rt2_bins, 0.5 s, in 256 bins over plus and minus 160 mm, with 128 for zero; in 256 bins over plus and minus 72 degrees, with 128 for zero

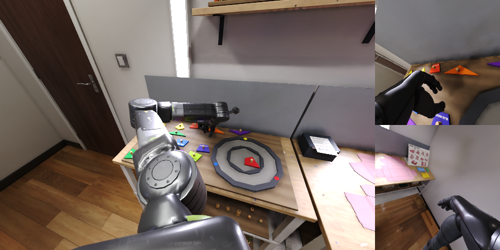R 312 -385 552, 0 0 -100, 100 0 0, 96, tips 15 -12 123, 21 106 124, 4 106 125, -13 107 122, -28 104 102. L 234 663 79, -2 1 -100, 21 -98 -1, 26, tips 15 -26 125, 24 -67 126, 6 -68 126, -10 -41 66, -21 -39 59. Base. Head 79 36. Camera 32 87 582, 12 80 -59, 98 -19 -5

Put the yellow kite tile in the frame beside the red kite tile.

0 128 128 128 128 128 128 0 128 128 128 128 128 128 128 128 128 128 128 128 128 128 128 73 200 128 127 127 109 184 128 128 128 128 128 128 128 128 128 128 128 128 128 128 128 128 128 128 128 128
